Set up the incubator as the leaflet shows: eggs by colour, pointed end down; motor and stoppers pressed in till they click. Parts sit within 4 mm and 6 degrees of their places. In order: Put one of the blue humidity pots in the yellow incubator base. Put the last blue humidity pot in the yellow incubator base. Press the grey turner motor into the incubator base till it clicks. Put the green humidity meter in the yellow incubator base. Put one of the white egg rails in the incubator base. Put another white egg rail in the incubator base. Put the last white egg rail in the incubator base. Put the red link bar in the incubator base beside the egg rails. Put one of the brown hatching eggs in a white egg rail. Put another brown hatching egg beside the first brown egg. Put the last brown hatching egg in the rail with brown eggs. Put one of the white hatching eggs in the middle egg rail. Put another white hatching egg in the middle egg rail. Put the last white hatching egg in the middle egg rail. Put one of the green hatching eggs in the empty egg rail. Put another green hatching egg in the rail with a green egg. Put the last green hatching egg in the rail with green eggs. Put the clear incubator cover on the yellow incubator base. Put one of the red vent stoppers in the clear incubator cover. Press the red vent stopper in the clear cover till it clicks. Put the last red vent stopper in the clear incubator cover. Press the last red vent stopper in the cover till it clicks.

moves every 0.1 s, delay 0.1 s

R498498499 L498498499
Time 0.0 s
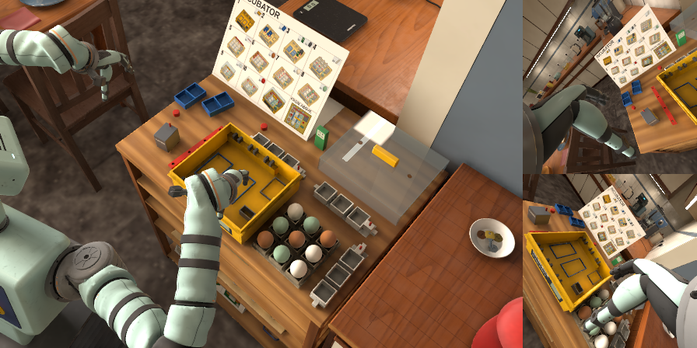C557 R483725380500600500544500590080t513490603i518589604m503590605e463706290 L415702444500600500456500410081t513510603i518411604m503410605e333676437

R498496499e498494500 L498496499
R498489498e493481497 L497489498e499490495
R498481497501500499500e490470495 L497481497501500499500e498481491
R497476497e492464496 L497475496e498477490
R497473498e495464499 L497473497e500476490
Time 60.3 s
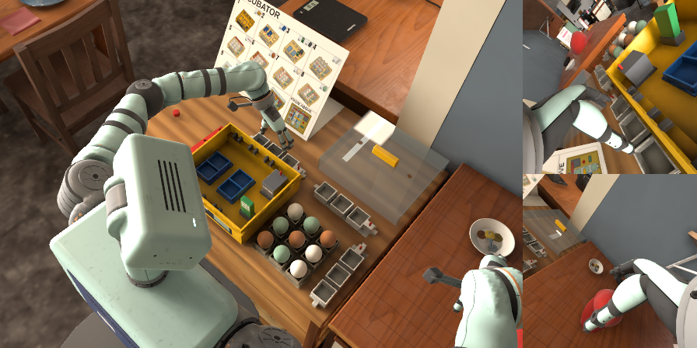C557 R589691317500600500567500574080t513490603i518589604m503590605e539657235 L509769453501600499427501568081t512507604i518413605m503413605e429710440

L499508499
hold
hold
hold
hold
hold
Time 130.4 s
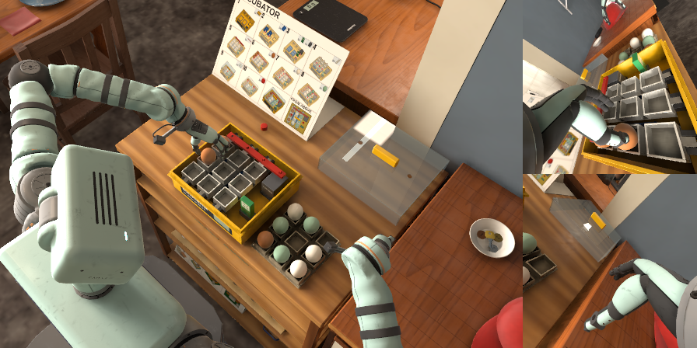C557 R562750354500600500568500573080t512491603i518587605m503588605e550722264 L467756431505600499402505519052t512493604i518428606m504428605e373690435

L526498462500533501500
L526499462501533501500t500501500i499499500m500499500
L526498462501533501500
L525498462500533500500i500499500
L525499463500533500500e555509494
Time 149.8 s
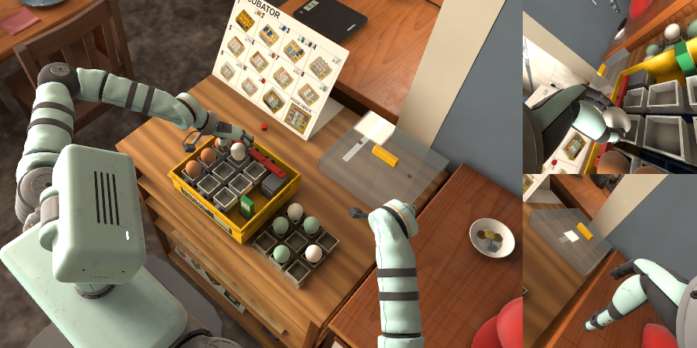C557 R574738367500600500568500573080t512491603i518587605m503588605e554717279 L484760438518598501402518495035t512485604i518438605m503438605e385694437

L499510499
L500507499
L499504499
L499501499
hold
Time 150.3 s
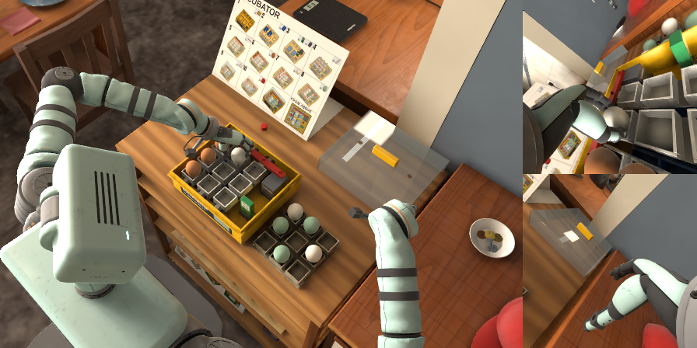C557 R574738367500600500568500573080t512491603i518587605m503588605e554717279 L484765438518598501402518495035t513485605i518438605m504438605e385698438

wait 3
Lt500494499i500504499m500502499
Lt500499500i500501500m500501500
Lt500501500i500499500m500499500
Lt500502500i500498500m500498500
Lt500502500i500498500m500497500
Lt500503500i500497500m500497500
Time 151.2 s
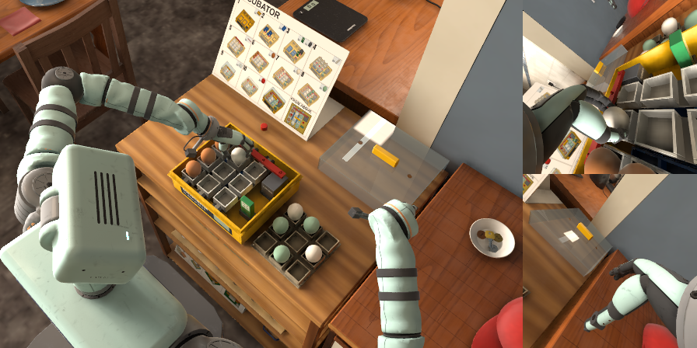C557 R574738367500600500568500573080t512491603i518587605m503588605e554717279 L484765438518598501402518495038t513487605i518436605m504436605e385698438

Lt500509500i500493500m500493500
hold
Lt500509500
Lm500498500
L499494499
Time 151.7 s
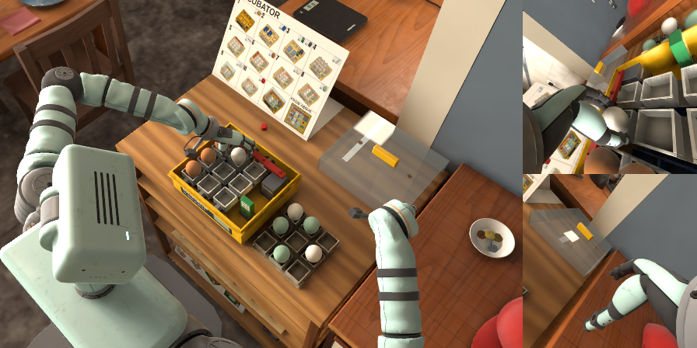C557 R574738367500600500568500573080t512491603i518587605m503588605e554717279 L484765438518598501402518495054t513495605i518429605m503429605e385698438

L499486498t500499500
L504478494500499500500t500497500i500499500
L513474487500498502500
L523478478499497504500m500499500
L532487470499497505500
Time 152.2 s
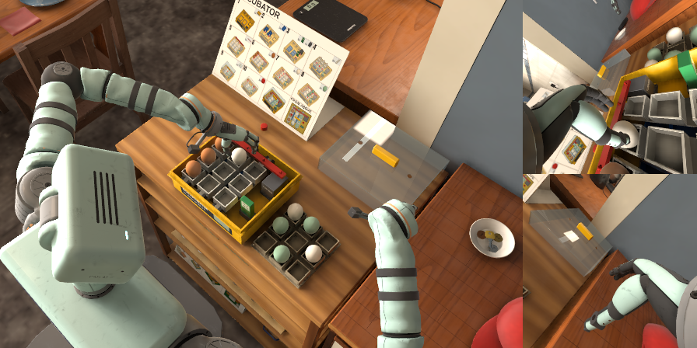C557 R574738367500600500568500573080t512491603i518587605m503588605e554717279 L488756434516599501402516493054t513495605i518428605m503429605e387694438

L537494466500496505500i500499500m500499500
L538498465500496505500e551501496
L537498464500496505500t500501500m500499500
L537498464500496505500
L535501465499496505500i500499500m500499500
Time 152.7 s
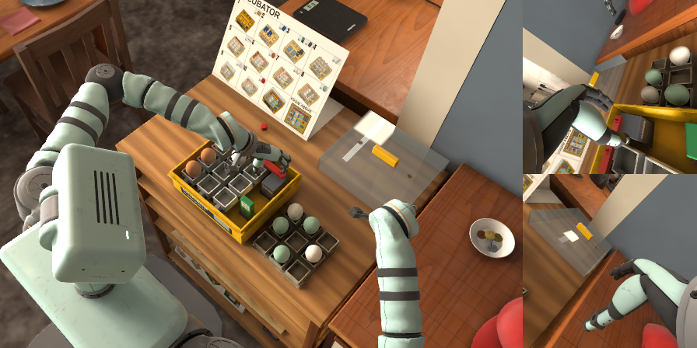C557 R574738367500600500568500573080t512491603i518587605m503588605e554717279 L508754415506600501401506486054t513494605i518427605m503427605e411694436

L533505467499497504500
L528511473500498503500
L518519482
L509521489
L502517496
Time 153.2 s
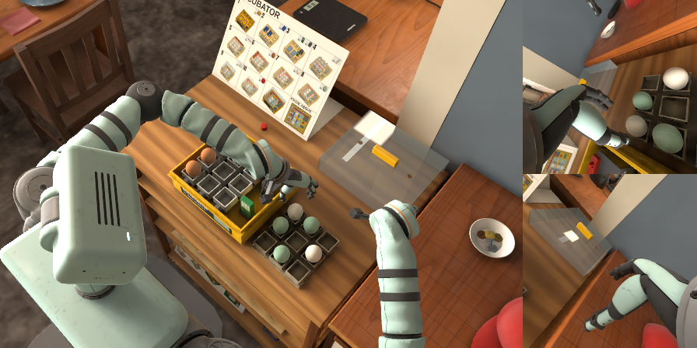C557 R575738367500600500568500573080t512491603i518587605m503588605e554717279 L523761400499600500402499482056t513495605i518427605m503427605e434698427

L499510500
L498504500
hold
hold
hold
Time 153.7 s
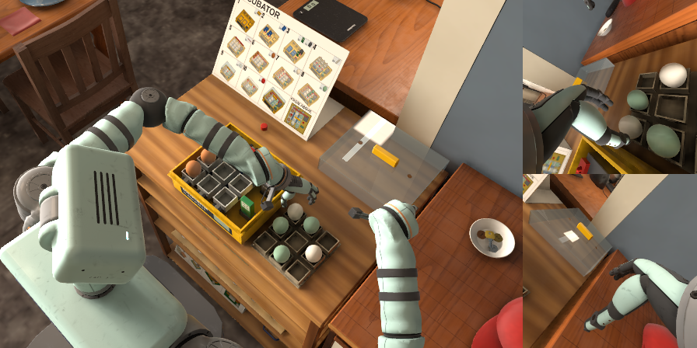C557 R574738367500600500568500573080t512491603i518587605m503588605e554717279 L524766400500600500402500482056t513495605i518427605m503427605e435702426

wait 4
L498498501
hold
hold
hold
L497507500500499499500
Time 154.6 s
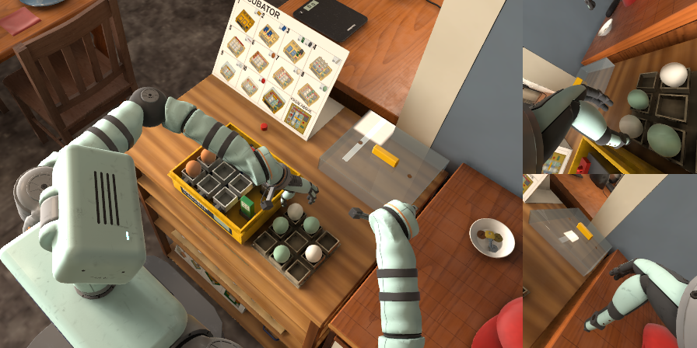C557 R574738367500600500568500573080t512491603i518587605m503588605e554717279 L523766400500600500402500482056t513495605i518427605m503427605e435702426

L496515501
L496520501
L497521500
L498517500e502510497
L499511500
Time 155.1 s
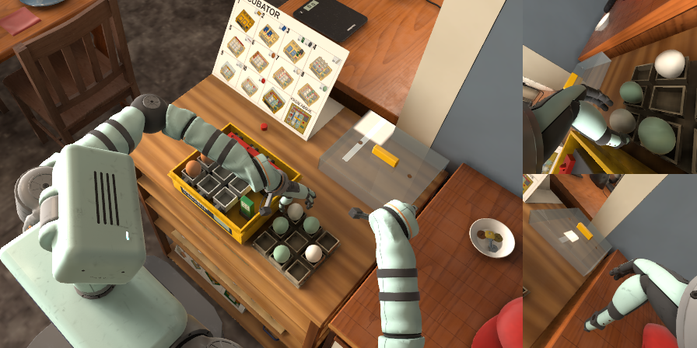C557 R574738367500600500568500573080t512491603i518587605m503588605e554717279 L523774401500600500402500481056t513495605i518427605m503427605e434708426

L499505499
L498501499
hold
Lt500498500i500503500m500503500
Lt500492500i500508500m500508500
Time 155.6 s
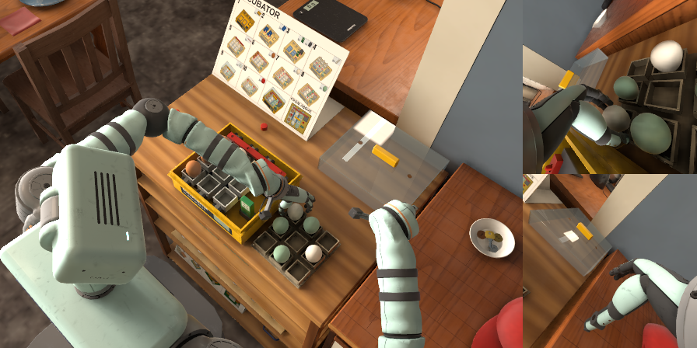C557 R574738367500600500568500573080t512491603i518587605m503588605e554717279 L523778401500600500402500481056t513495605i518427605m503427605e435710425

Lt500489500i500512500m500512500
Lt500489500i500511500m500511500
Lt500497500i500505500m500505500
Li500501500m500499500
Lt500495499i499503499m500500499
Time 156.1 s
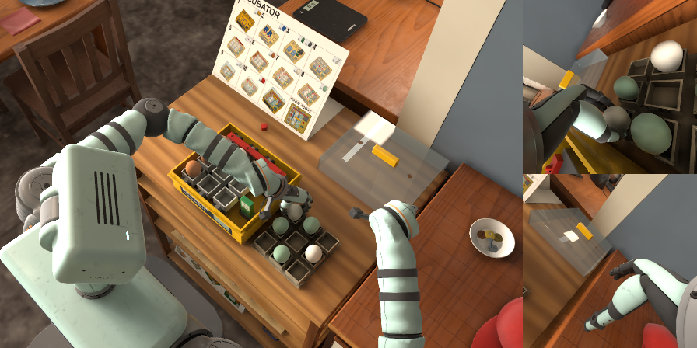C557 R574738367500600500568500573080t512491603i518587605m503588605e554717279 L523778401500600500402500481038t513488605i518437606m503438606e435710425

Lt501490498i499506499m500502499
L499497500t501489498i499507499m500503499
L499489500t501489498i500508498m500505499
L498478500i500509498
L497465500500501500500
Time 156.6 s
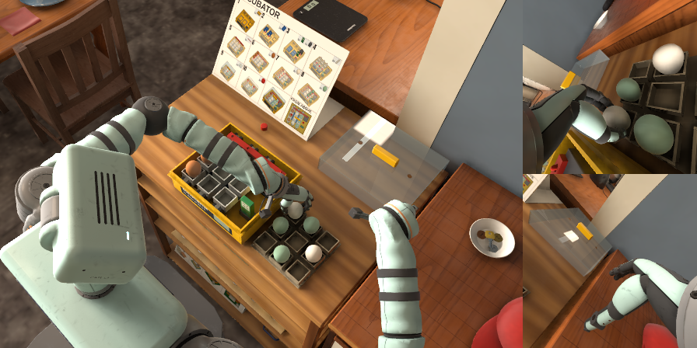C557 R574738367500600500568500573080t512491603i518587605m503588605e554717279 L523774401500600500402500481035t513486604i518438605m503438605e434707426

L494455502500503500500t501489498
L483455508499503500500
L470462515499503500500
L460477521500504500500e460480517
L453491524500504500500
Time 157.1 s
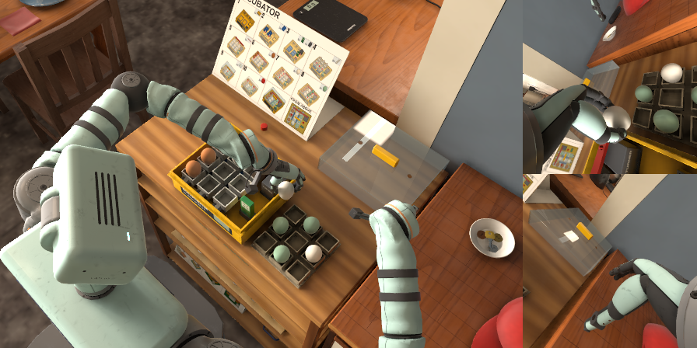C557 R575738367500600500568500573080t512491603i518587605m503588605e554717279 L514755405501600500401501486035t513486604i518438605m503439605e426695431

L451497525500503501500
L450498526500503501500
L451499525499504501500
L452500524499504501500
L457501522500503501500
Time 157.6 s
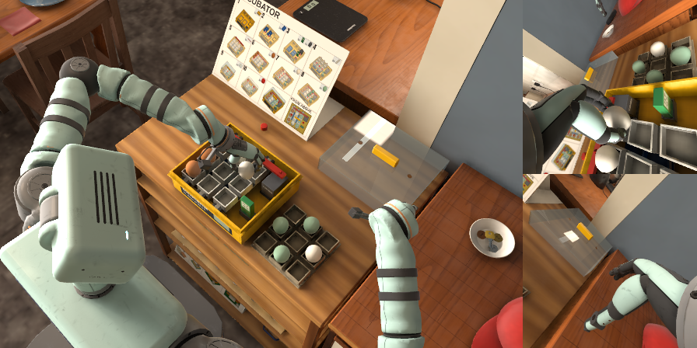C557 R574738367500600500568500573080t512491603i518587605m503588605e554717279 L488754420501600500400501493035t513486604i518438605m503439605e398690438

L465503518500502501500
L476506512
L486507506
L494504502
hold
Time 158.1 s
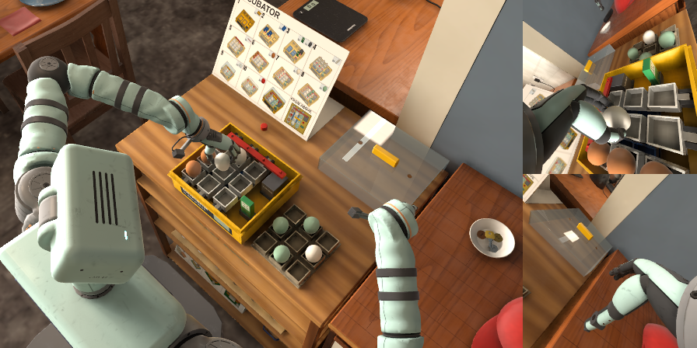C557 R574738367500600500568500573080t512491603i518587605m503588605e554717279 L474757427501600500400501495035t513486604i518438605m503439605e381689437

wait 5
L500498499
hold
L500499499
hold
hold
L499503499500500498500
